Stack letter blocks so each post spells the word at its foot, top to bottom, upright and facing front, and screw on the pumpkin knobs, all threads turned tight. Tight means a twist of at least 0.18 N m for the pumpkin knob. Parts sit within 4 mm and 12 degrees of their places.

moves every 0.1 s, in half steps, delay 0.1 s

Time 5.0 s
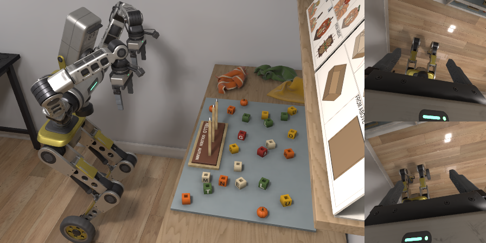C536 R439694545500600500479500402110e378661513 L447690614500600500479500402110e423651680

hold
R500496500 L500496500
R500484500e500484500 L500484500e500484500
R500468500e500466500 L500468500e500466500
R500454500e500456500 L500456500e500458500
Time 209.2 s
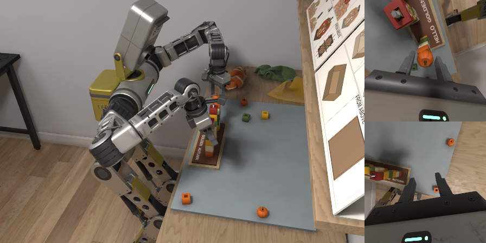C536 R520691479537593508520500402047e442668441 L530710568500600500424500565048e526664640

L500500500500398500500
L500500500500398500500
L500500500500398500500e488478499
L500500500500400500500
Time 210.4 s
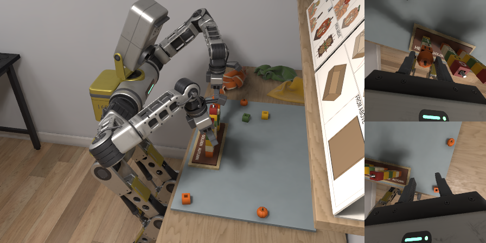C536 R520691479537593508520500402047e442668441 L530710568501600500515500401048e518649639

L500500500500398500500e482474495
L500500500500398500500
L500500500500402500500e480472491
L500500500500414500500
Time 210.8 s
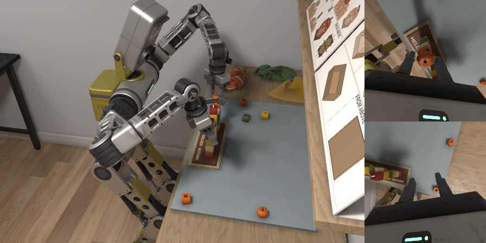C536 R520692479537593508520500402047e442668441 L530710568500600500574500432048e513643637

L500498500500432500500
L500500500500462500500
L500500500500488500500
hold
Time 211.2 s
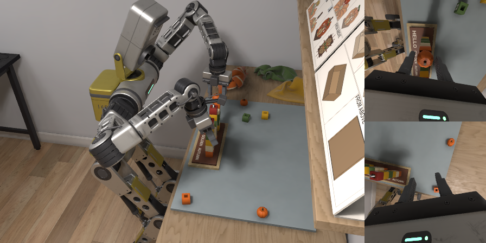C536 R520692479537593508520500402047e442668441 L530710568500600500592500460048e512640636

L500500500500500500460
L500500500500500500460
L500500500500500500464
hold
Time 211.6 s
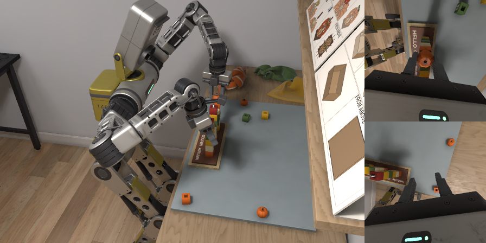C536 R520692479537593508520500402047e442668441 L530710568500600500592500460035e512640636

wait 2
L500500500500530500500
L500500500500562500500e510514507
L500500500500584500500
L500500500500596500500
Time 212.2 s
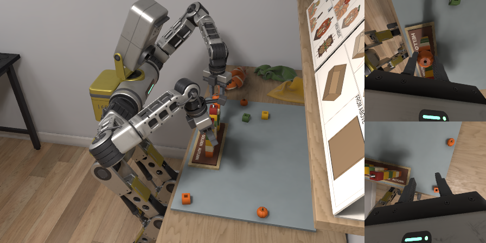C536 R520692479537593508520501402047e442668441 L530710568500600501561500421035e514644637

L500500500500602500500e519526511
L500500500500604500500
L500500500499606502500e517524507
L500500500499606502500
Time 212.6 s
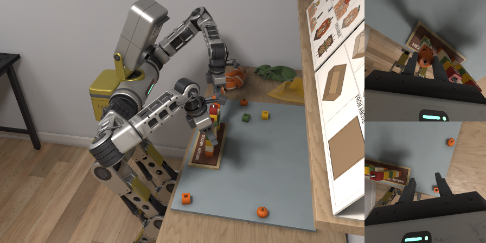C536 R520691479537593508520500402047e442668441 L530710568500600500496500400035e518649639

L500500500500604500500
L500500500500604500500e513524502
L500500500500606500500
L500500500500606500500
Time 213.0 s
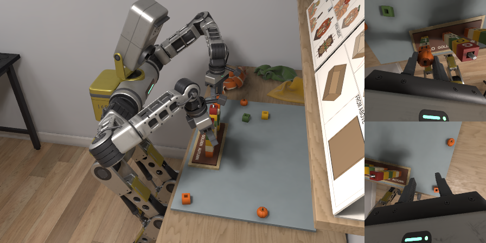C536 R520692479537593508520501402047e442668441 L530710568500600500425500434035e522655640

L500500500500604500500e510520500
L500500500500604500500
L500500500500606500500
L500500500500606500500e509518497
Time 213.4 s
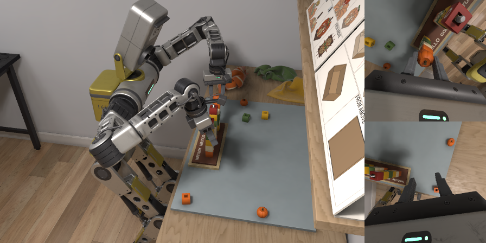C536 R520692479537593508520500402047e442668441 L530710568500600500400500508035e524661640

L500500500500604500500
L500500500500604500500
L500500500500606500500e508518498
L500500500500606500500
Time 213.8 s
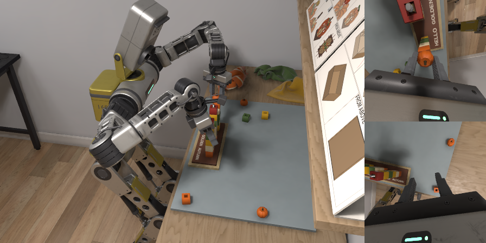C536 R520691479537593508520500402047e442668441 L530710568500600500445500584035e526665640

L500500500501604498500
L500500500500604500500e507516497
L500500500500606500500
L500500500500606500500
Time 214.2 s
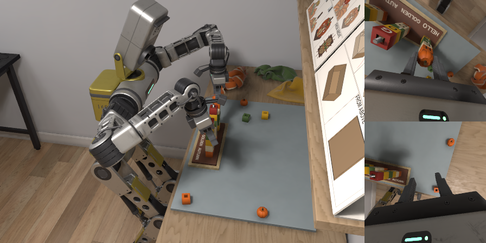C536 R520692479537593508520500402047e441668441 L530710568500600500522500598035e528669639

L500500500500606500500e505516496
L500500500500602500500
L500500500500588500500
L500500500500570500500
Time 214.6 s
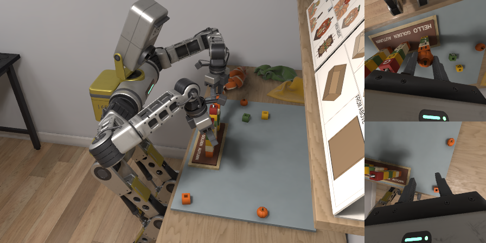C536 R520692479537593508520501402047e442668441 L530710568500600500577500564035e529673638

L500500500500542500500
hold
hold
hold
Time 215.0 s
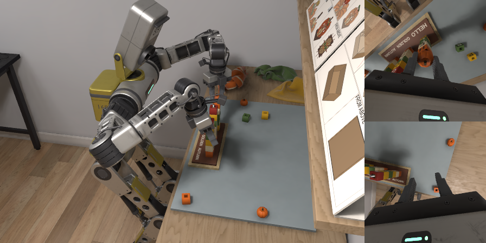C536 R520692479537593508520500402047e442668441 L530710568500600500587500549035e530674638

L500500500500500500513
L500500500500494500500
L500500500500470500500e496488502
L500500500500442500500
L499500502500418500500
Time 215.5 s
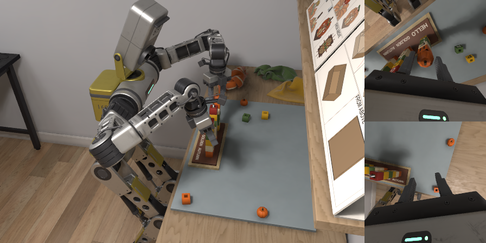C536 R520692479537593508520500402047e442668441 L530710568500600500574500568048e529672638

L500500500500402500500e495482504
L500500500500396500500
L500500500500396500500
L500500500500396500500e492480502
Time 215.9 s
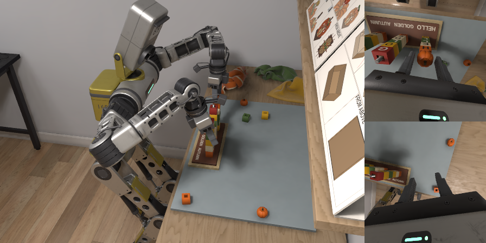C536 R520692479537593508520500402047e441668441 L530710568500600500506500600048e528669639

L500500500500394500500
L500500500500394500500
L500500500500396500500e492478502
L500500500500396500500
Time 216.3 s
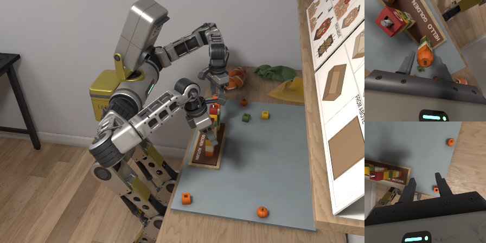C536 R520691479537593508520500402047e442668441 L530710568500600500432500573048e526664640

L500500500500396500500
L500500500500394500500e490478500
L500498500500394500500
L498498499500396500500
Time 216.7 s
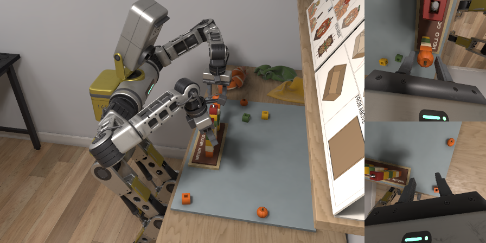C536 R520692479537593508520500402047e442668441 L530710568500600500401500511048e524660640

L500500500500396500500e488476499
L500500500500396500500
L500500500500396500500
L500502500500394500500e486474500
